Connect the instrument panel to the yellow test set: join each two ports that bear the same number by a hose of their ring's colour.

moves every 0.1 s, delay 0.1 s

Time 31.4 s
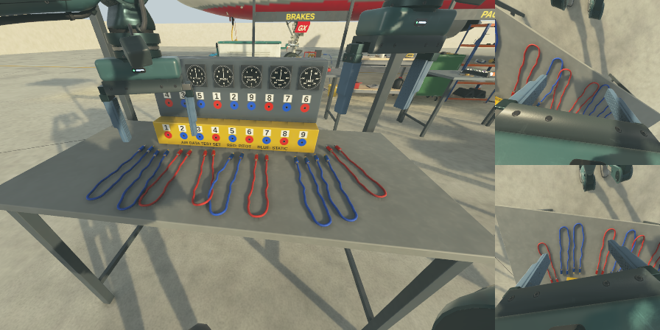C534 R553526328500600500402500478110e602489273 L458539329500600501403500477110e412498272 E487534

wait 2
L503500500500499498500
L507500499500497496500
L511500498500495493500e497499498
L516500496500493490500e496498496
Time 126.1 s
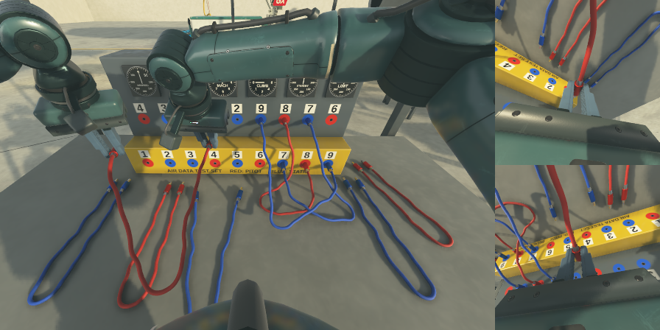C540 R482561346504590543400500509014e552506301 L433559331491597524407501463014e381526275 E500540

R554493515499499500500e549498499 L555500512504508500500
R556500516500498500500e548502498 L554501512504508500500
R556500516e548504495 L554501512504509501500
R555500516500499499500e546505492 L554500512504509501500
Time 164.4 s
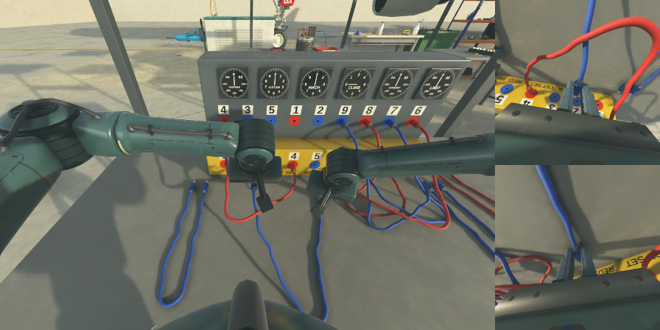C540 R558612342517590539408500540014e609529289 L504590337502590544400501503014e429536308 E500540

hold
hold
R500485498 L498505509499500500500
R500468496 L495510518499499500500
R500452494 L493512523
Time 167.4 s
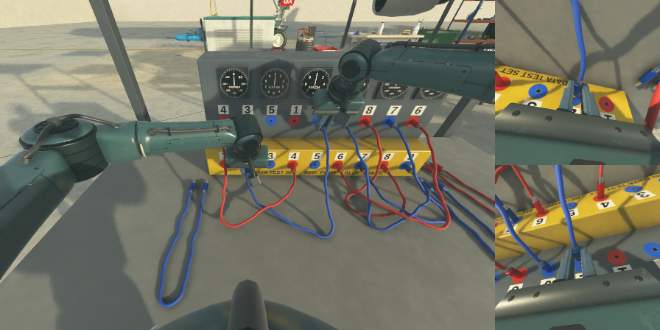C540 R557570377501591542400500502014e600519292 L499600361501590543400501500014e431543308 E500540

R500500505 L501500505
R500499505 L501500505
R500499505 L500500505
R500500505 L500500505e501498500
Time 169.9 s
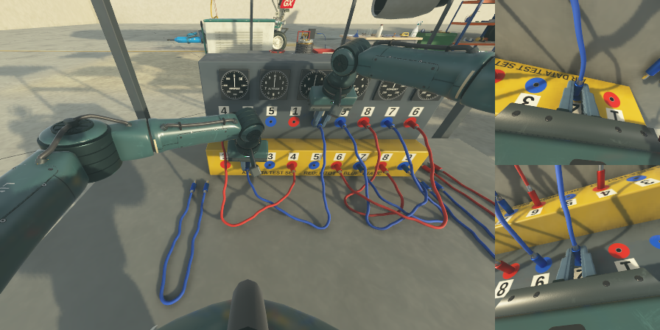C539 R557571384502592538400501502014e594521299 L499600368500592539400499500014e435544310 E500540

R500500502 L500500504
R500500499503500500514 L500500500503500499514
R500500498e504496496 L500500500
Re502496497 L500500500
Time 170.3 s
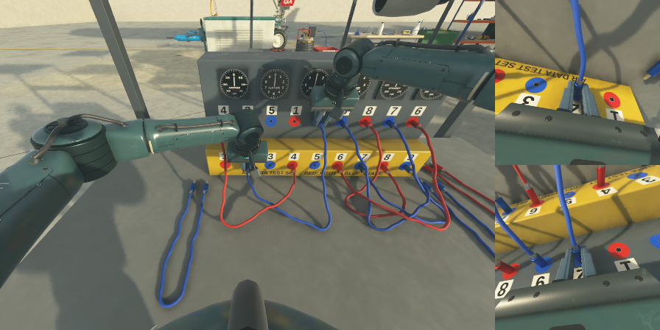C540 R557571382502591542400501502023e596520295 L499600366500591542400501500020e433543308 E500540

hold
hold
hold
hold
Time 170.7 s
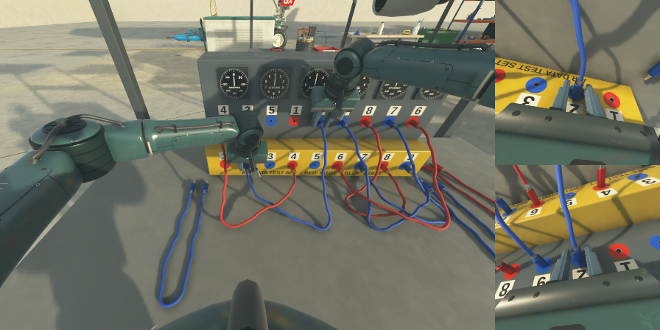C540 R557571381502591542400501502028e597519295 L499600366501590543400501500028e433543308 E500540

hold
R500487496 L500486498
R500475490 L500471496e497482499
R499469478 L500457494
R500474467500500501500 L499452493
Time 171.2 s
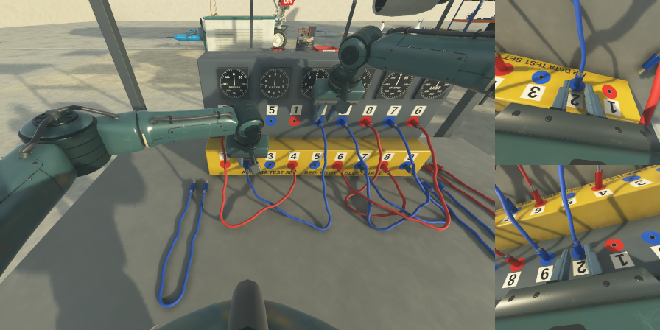C540 R557562377502591542400501502028e599515292 L499590364501590543400501500028e432537308 E500540

R500482459 L500449493
R500490457e523491476 L500450493
R500495462 L500451493
R500497471 L499454493e503474496
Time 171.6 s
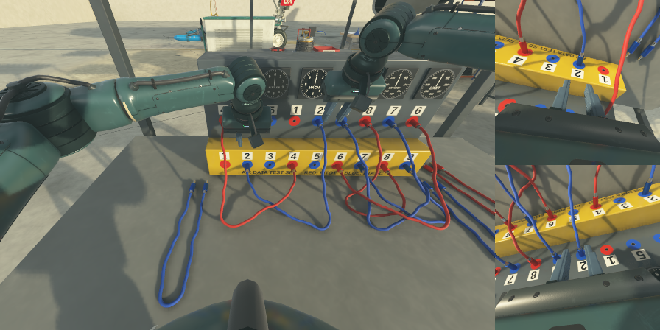C540 R557557361501590543400500502028e608512282 L499569361501590543400501500028e431528307 E500540

R500499484 L500462492
L500472492
L500485495
hold
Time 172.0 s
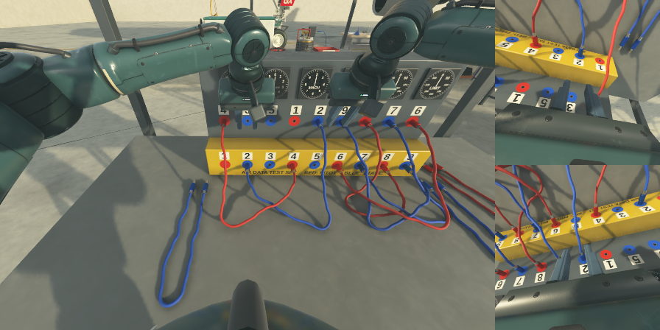C540 R557556356501590543400500502028e610512280 L499557358501590543400501500028e431521306 E500540

hold
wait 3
L500501500
hold
hold
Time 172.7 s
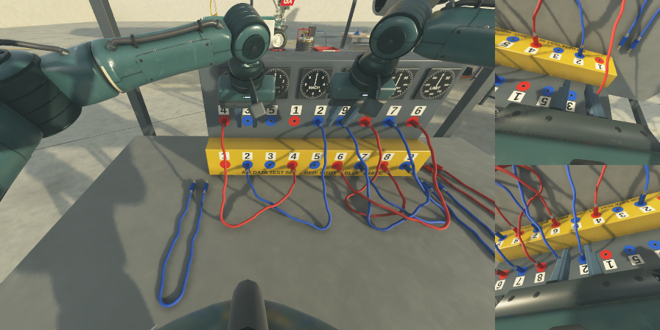C540 R557556356501591542400500502028e610512280 L499557358501590543400501500028e431521305 E500540

hold
B500502500
B500509500
B500517500
B500523500
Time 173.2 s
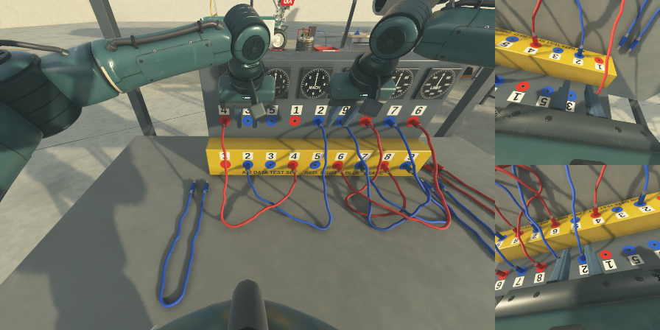C540 R557556357500591542400500502028e608512280 L499557358501590543400501500028e430521305 E500540

B500523500
B500518500
hold
hold
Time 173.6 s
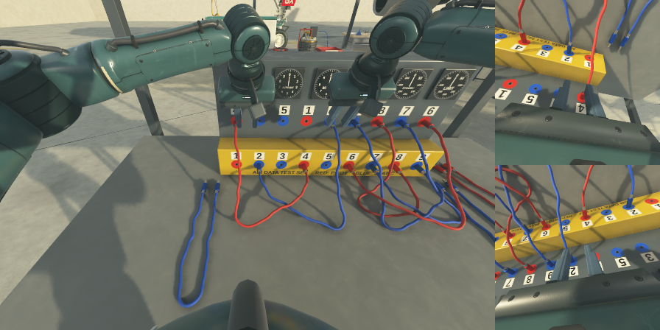C540 R557556356501591542400500502028e610512280 L499557358501590543400501500028e432521305 E500540

hold
hold
hold
hold
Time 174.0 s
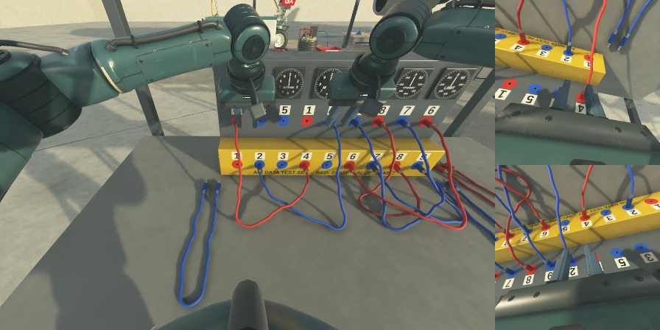C540 R557556356501591542400500502028e610512280 L499557358501590543400501500028e431521305 E500540

hold
R487502493 L485501493
R473503486500499500500 L469502485500499500500
R460504481 L456503480
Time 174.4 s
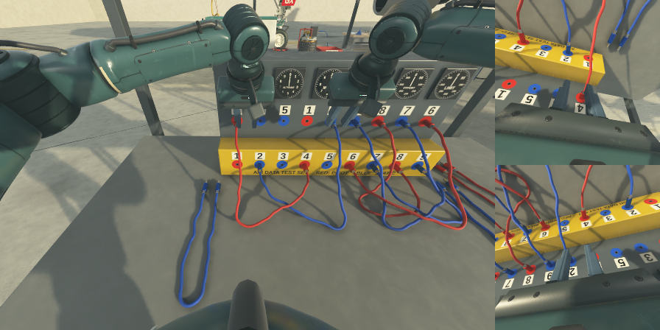C540 R553557355500591542400500502028e608511281 L495557356501590543400501500028e424521304 E500540

R455505479 L452504477500498500500
R454507477499499500500e477488513 L450507476e450505480
R454507477499499500503e474487513 L451512478e452507477
R454508478500499500500e472489514 L459525484500499500500e460514480
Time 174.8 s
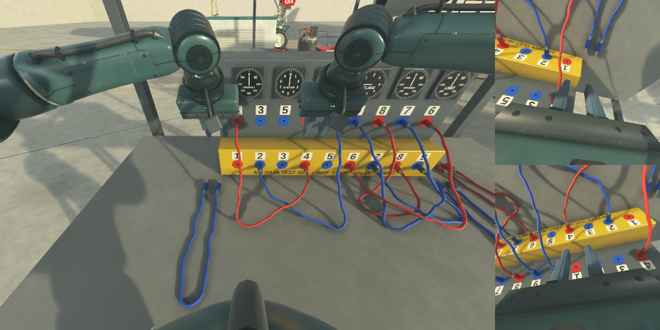C540 R535559346500591542400500500029e599507287 L476559347500590543400501498028e404524296 E500540

R456513480500499500500e471493516 L471540491e473521485
R462525486 L484550500e486523494
R471536494500499500500 L494554505
R484545502 L500555508
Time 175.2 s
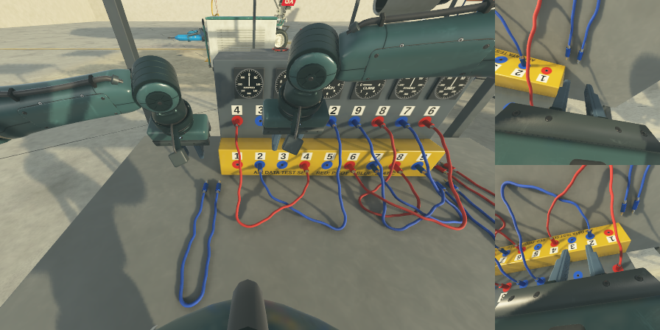C540 R518567339500591542400500499031e588507294 L465576345500590544400501497028e396534293 E500540

R495546507 L501552508
R499540508e496517510 L501544507
R500530507 L500534505
R500516504 L500519503
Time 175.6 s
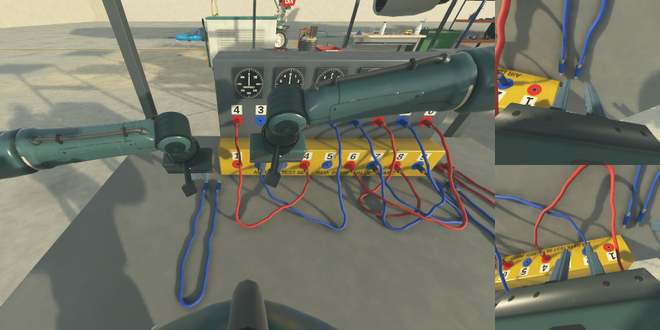C540 R515584341500591542400500498031e585514299 L465596348499590543400501497028e397543294 E500540

hold
R500500500
hold
hold
hold
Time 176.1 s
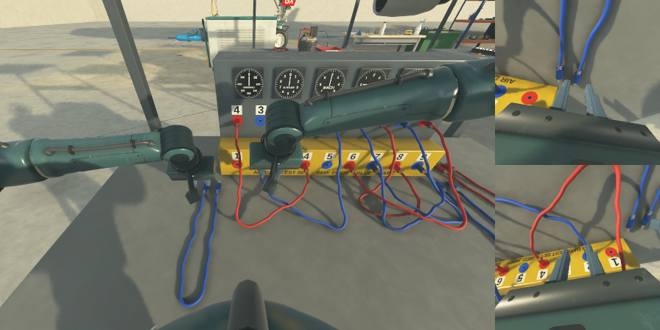C540 R515587342500591542400500498031e585515299 L465600348499590543400501497028e397544294 E500540

hold
L500499500
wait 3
L500509503
L500518506500499500500e505506503
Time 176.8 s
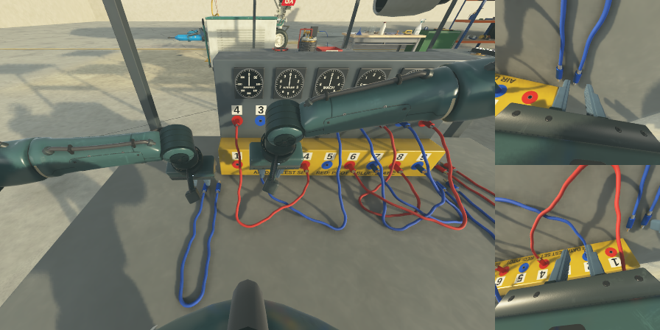C540 R515587342500591542400500498031e585515299 L465599348499590543400501497028e398544294 E500540

L500522508e505508503
L500520508e505506503
L499518507e504507502
L500515506
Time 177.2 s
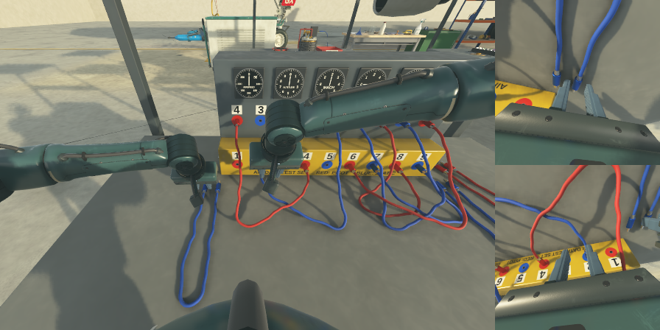C540 R515587342500591542400500498031e585515299 L465608351499590543400501496028e400547296 E500540

L500509504
hold
hold
L500502501500500500472
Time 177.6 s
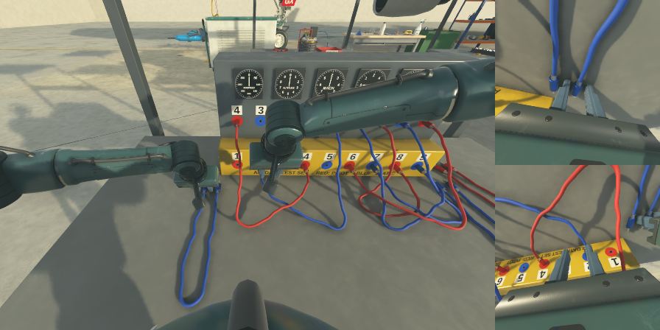C540 R515587342500591543400500499031e585515299 L465611353499590543400500496028e400548296 E500540

hold
hold
hold
hold
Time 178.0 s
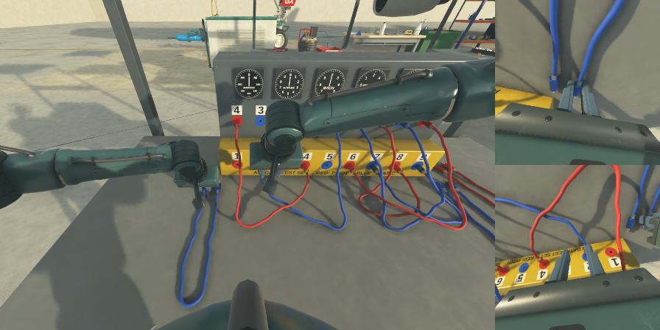C540 R515587342500591542400500498031e585515299 L465611353499590543400500496014e400548296 E500540

hold
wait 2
R500484497 L493488496
R500468493 L484476491500499500500
R498455490 L470473486500497500500
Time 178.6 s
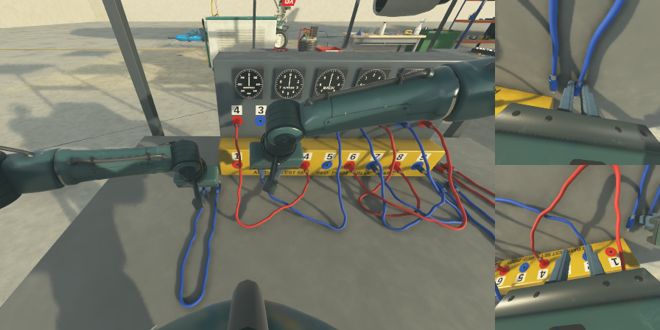C540 R515585341499591542400500498031e585514298 L464610352499590543400500496014e399547295 E500540

R493452489e496476489 L458482482500496500500
R479457492499502499500e480476495 L451491481500495500500
R464466496499504499500e464480502 L448497480500495500500
R453482500500506500500e451488508 L448499481499495500500
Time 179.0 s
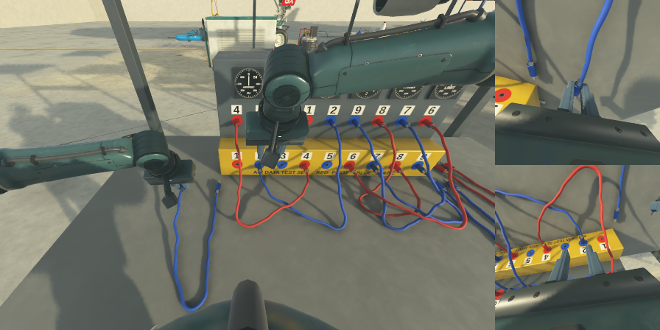C540 R509564337501591542400501500031e578503296 L446601344496590544400501490014e382543280 E500540

R448494503500507500500e445495509 L450500482499495500500
R447501505500507500500e442501508 L458499485500495500500
R448507506500506500500 L469500488500496500500
R456520507501505500500 L483500494
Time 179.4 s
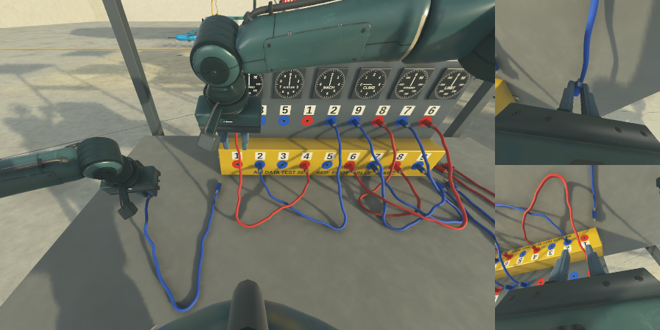C540 R488561339505591541400501510031e555503299 L427601337494590543401501483014e373543265 E500540

R466535509501504500500 L494500498
R481546511
R493551510e488525509
R500553509500500501500e494525509
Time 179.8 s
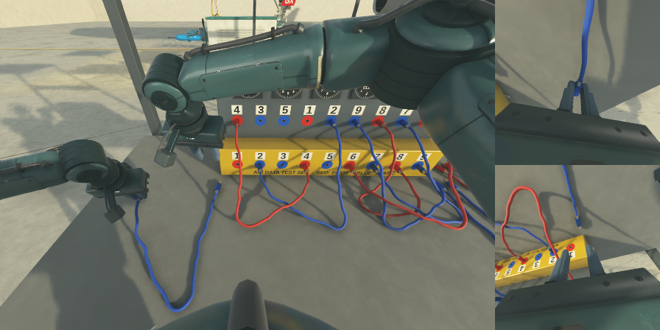C540 R476577342507591541401501515031e543513302 L424601336493590543402501482014e372543263 E500540

R501551508e494525508
R500544507e495523506
R500533506e495518504
R500518503
